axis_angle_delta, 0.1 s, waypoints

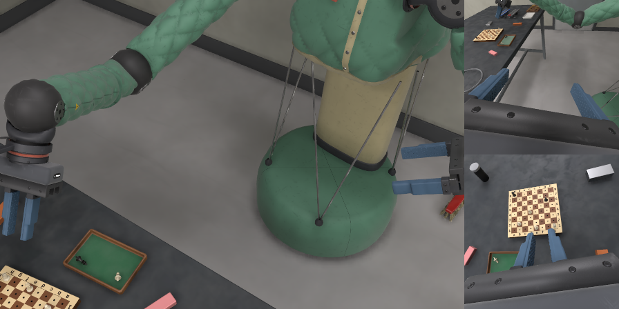R 1023 -86 115, 60 25 -76, 39 -92 0, 24. L 545 358 175, 36 -83 -43, -92 -25 -29, 110. Camera 1140 473 804, -51 -43 -74, -64 77 0

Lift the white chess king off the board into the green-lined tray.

right position: 3.7 3.8 -3.7; rotation: -0.31 0.81 -0.51 3.2
left position: -0.1 0.1 0.0; rotation: 0.26 -0.95 -0.17 0.1
